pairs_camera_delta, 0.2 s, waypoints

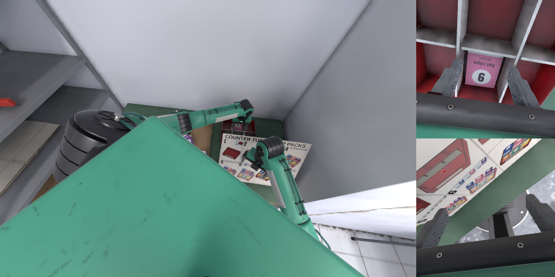R 220 141 671, 0 52 85, 77 55 -34, 110. L 209 -80 947, 2 42 91, -99 -11 8, 65. Base. Camera 1657, 0 -52 -85

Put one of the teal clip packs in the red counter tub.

R: position x=+0 y=+0 z=+0 rotation rx=+0.0 ry=+0.0 rz=+0.0 | L: position x=+0 y=-3 z=-4 | base forward=+0 left=+0 turn_left=+0.0
